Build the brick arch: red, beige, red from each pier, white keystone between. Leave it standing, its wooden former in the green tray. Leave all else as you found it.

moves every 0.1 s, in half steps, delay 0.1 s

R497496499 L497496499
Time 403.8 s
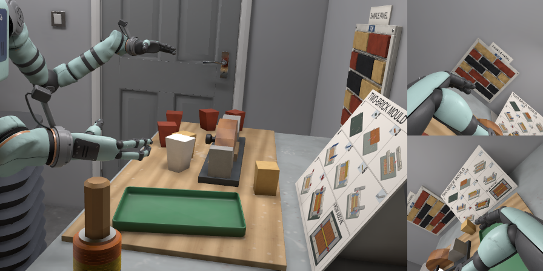C516 R469556433529497596592528473080t513490603i518589604m503590605e364574403 L466531602540507409409497459081t513510603i518411604m503411605e366567618

B501503498
B505512492
B511523483
B516534475
B519543470
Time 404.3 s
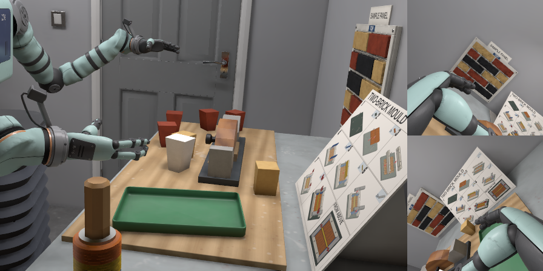C516 R467556435533497594591528469080t513490603i518589604m503590605e363574409 L471530604537507407407497463081t513510603i518411604m503411605e370567623

B523550465
B526555461
B526556459
B526556460
B525553462
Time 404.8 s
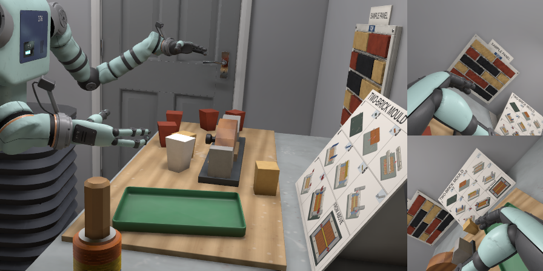C516 R466555452546498589586528456080t513490603i518589604m503590605e359574438 L494531619523507403403497476081t513510603i518411604m503411605e395567649

B522547466
B519540471
B514531478
B509520486
R494500492 B504509494
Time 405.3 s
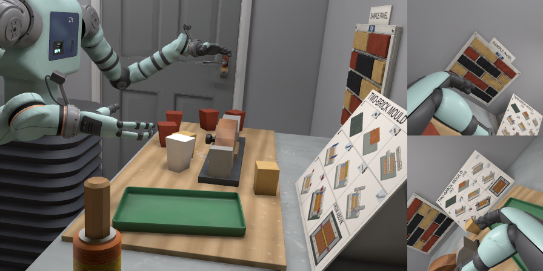C516 R468555464555498583580528447080t513490603i518589604m503590605e358574463 L514531627512506401401496487081t513510603i518411604m503411605e420566669

hold
hold
hold
hold
hold
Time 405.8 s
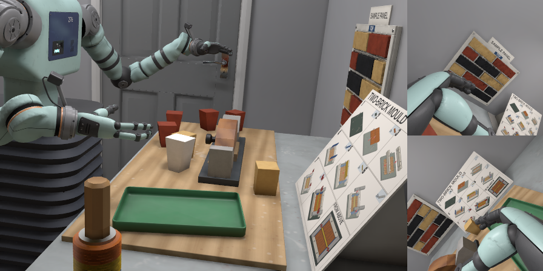C516 R467556463556497583580528447080t513490603i518589604m503590605e359574466 L514530626512507401401497488081t513510603i518411604m503411605e423567671

hold
hold
hold
R498498513495496496500t500502501i500498501m500498500
R501502531488490490500t500505501i500495501m500495500
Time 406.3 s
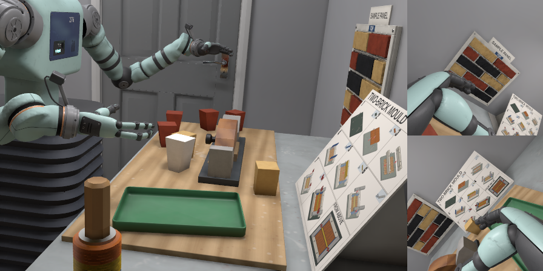C516 R467556464556498583580527447080t513490603i518589604m503590605e359574466 L514531626512507401401497488081t513510603i518411604m503411605e423567671

R503502548482486487500t500504501m500495500
R504502559477482483500t500504500i500496500m500495500
R504504563475480479500t500508501i500496501m500498500
R503504566475480479500t500501500i500499500m500498500e523520526
R503502564476480481500t500499500m500499500e524518524
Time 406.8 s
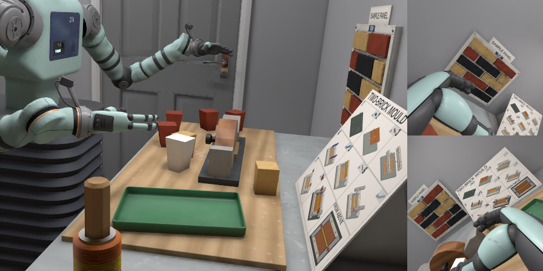C516 R468558479543507590590504457072t513498605i518582606m503583605e362578471 L514531626512507401401497488081t513510603i518411604m503411605e423567671

R503502564476478481500e524514519
R503500566474478482500e525510516
R503500564474480480500e524510515
R503500564475480479500e524510512
R501498565476480481500e526508511
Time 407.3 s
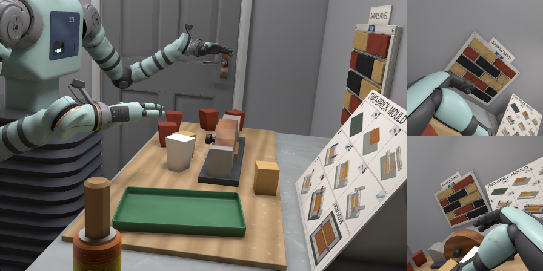C516 R469559498527523593595479477074t513496605i518582605m503583605e369582477 L514531626512507401401497488081t513510603i518411604m503411605e423566671

R501498565474480482500e527506508
R501498565474478482500e531506506
R501496565476478481500
R501496565475480479500
R501496565475480479500
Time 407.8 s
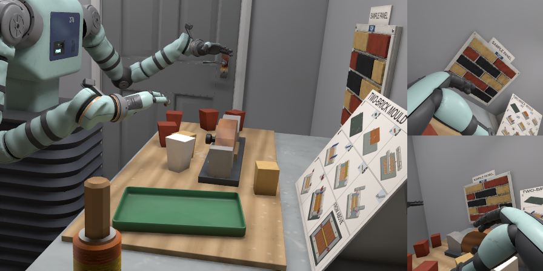C516 R470560516515541590591459504074t513496605i518582605m503583605e376584479 L514531626512507401401497488081t513510603i518411604m503411605e423567671

R501494565476480481500
R499494566474480482500e541502510
R499494566474480480500e543502513
R499494566476480481500e547500511
R500494568476480481500e549498510
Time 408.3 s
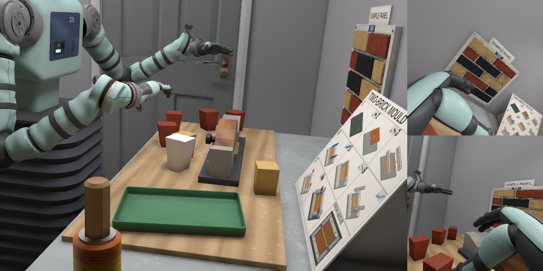C516 R470560535508560580579447532074t513496605i518582605m503583605e387585482 L514531627512507401401497488081t513510603i518411604m503411605e423567671

R499494566475480479500e551494511
R499494566475480479500e552492513
R499496566476480481500e554492517
R499496566476480481500e556490520
R499498566474480482500e556488525
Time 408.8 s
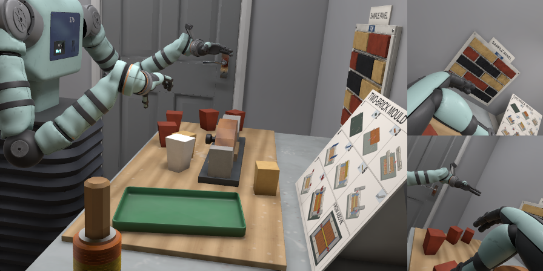C516 R471560553507576565560445558074t513496605i518582605m503583605e401584485 L514531627512507401401497488081t513510603i518411604m503411605e423567671

R499500566476480481500e558484524
R501500565475480479500e563476507
R502502567475480479500e566470505
R502506567476480481500e564468514
R501508565476480481500e567464514
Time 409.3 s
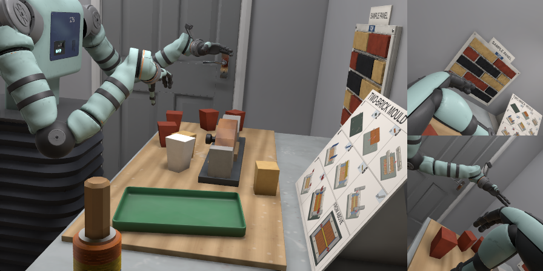C516 R472562572511588547536453580074t513496605i518582605m503583605e417578490 L514531627512507401401497488081t513510603i518411604m503411605e423567671

R502510567476480481500e568458516
R503514566476480481500e568450518
R503518566476480481500e569442520
R506522567476480481500e570438524
R507526564476480481500e564434531
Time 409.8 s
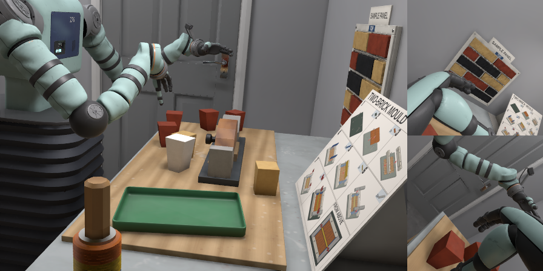C516 R473567590521594528512470595074t513496605i518582605m503583605e436566495 L514531627512507401401497488081t513510603i518411604m503411605e422566671

R507528560479480482500e554438537
R507524546484486486500e534458538
R505516531488492490500e515480533
R500506516495494496500e506492520
hold
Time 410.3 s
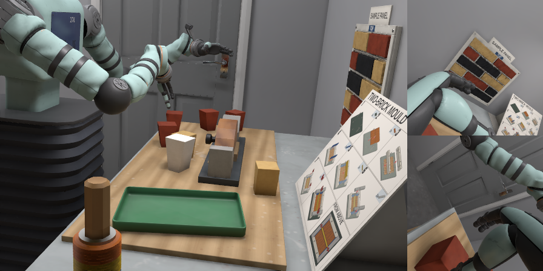C516 R476574603530594515496486599074t513496605i518582605m503583605e448553504 L514531627512507401401497488081t513510603i518411604m503411605e422567671

hold
hold
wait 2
R496496497
R496494497
hold
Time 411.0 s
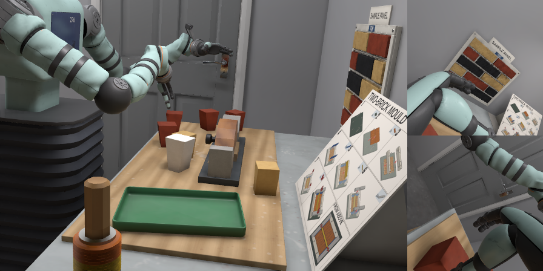C516 R476574603530594516495485599074t513496605i518582605m503583605e448553505 L514531627512507401401497488081t513510603i518411604m503411605e423567671

hold
hold
R504512495t500505500i500495500m500495500
R512528493
R518544495t500504500m500496500
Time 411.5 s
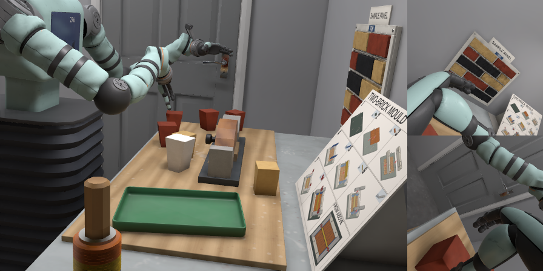C516 R477576603530594516495485599068t513499605i518579605m503580605e448553505 L514531627512507401401497488081t513510603i518411604m503411605e423567671

R519554497499500498500t500507500i500496500m500497500
R514546497t500501500i500498500
R510530497t500506500i500494500m500493500
R504514498t500510500i500489500m500488500
R499502498t500511500i500489500m500489500
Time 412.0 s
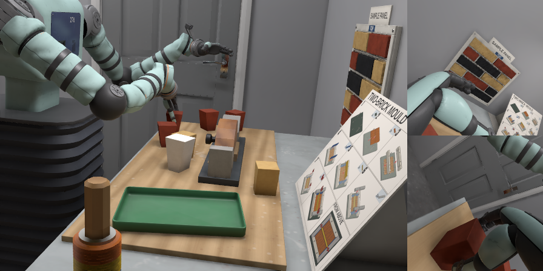C516 R481588603531594515495486599055t513505605i518573605m504573605e445557505 L514531627512507401401497488081t513510603i518411604m503411605e423567671

Rt500507500i500496500m500499500
Rt501520498i500490499m500497499
R498494496t502533492i499481496m500492497
R498478496t503533491i499479495m500490497
R499458494t503536488i499474493m500485496
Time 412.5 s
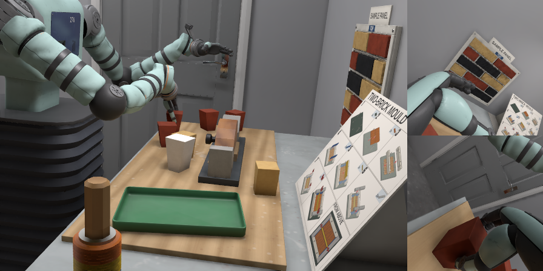C516 R481588602531594515495486599045t513511605i517568606m503569605e445557505 L514531627512507401401497488081t513510603i518411604m503411605e423567671

R505438479503508505500
R512426462501520511500t503535489i500475494
R518438445500526513500t502533491i500477495m501487498
R523456433502530517500t502529492i500480496m501489498
R526464430505534518500t501526494i500483497m500490498
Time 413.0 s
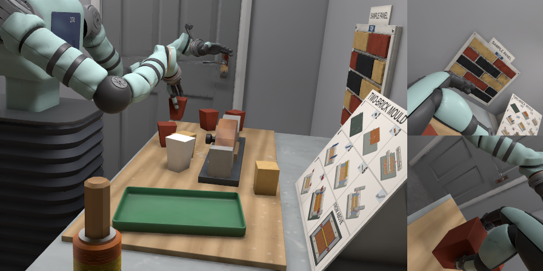C516 R485573593525596512511485598044t513511605i518567605m504568605e449551499 L514531627512507401401497488081t513510603i518411604m503411605e423567671

R526466430505534518500t501522496i500486498m500492499
R526468430505534518500t501520497i499487498m500493499e494494458
R526468430507534517500t501518497i499488498e492494459
R526470430508534516500i499489498
R526472430508532516500t501523496i500486498m500492498
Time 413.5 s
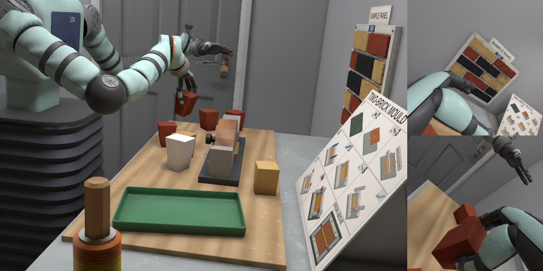C516 R492565574512599512545484588045t513510605i518567605m504568605e448548486 L514531627512507401401497488081t513510603i518411604m503411605e422566671

R525474428510532515500t502529493i500482496m500490497
R523476429512534514500t502533491i500479495m500489497
R523478429512534514500
R523478429512532514500i499480496
R523480429514532513500t503532492
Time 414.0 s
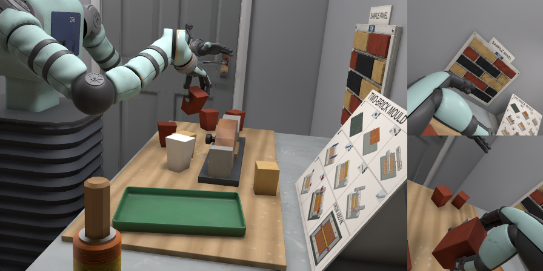C516 R500560555502598520572484568044t513510605i518567605m504567605e444546473 L514531627512507401401497488081t513510603i518411604m503411605e422567671

R523484429515534510500t503530493i499482496m500490498
R521488430515534510500t502527494i499483497m500491498
R521488428516532509500t502525495i500485498
R521490428515532508500t502523496i500486498m500492499e472510472
R521492428515534508500t502522496
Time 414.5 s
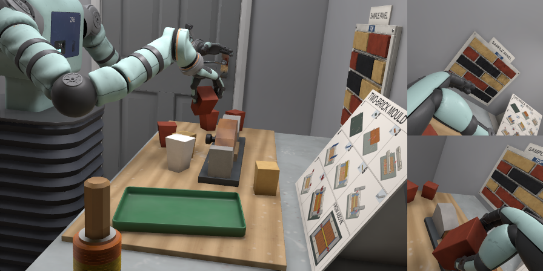C516 R506557535501594534591485539045t513510605i518567605m503567605e437545463 L514531627512507401401497488081t513510603i518411604m503411605e422566671

R521494430516534505500
R521496430518534504500
R521498428518534504500t502524495i499485497
R519498429517532502500t502526495i499484497m500491498
R520500431518532500500t502527494i500483497
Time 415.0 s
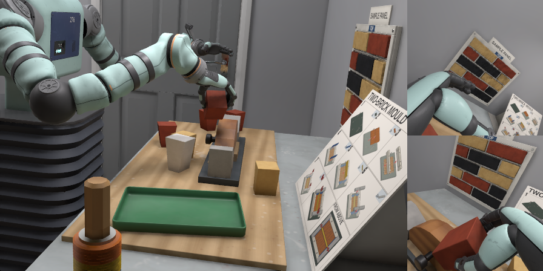C516 R513556516509587548599486506045t513510605i517567605m503568605e429548456 L514531627512507401401497488081t513510603i518411604m503411605e422567671

R518510436518532500500m501490498
R516534449516530500500
R513554466511524499500
R507552487506512499500
R500540504
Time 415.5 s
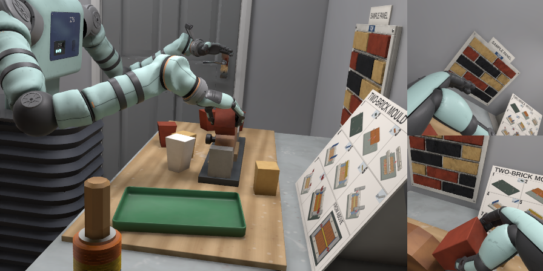C516 R519565503522580556597488479044t512510605i518567605m504567605e421554454 L514531626512507401401497488081t513510603i518411604m503411605e422567671

R498520508
hold
hold
R497494499t504526495i499484497m500491498
R497496499 L497498499502500499500t500498501i500502501m500503500
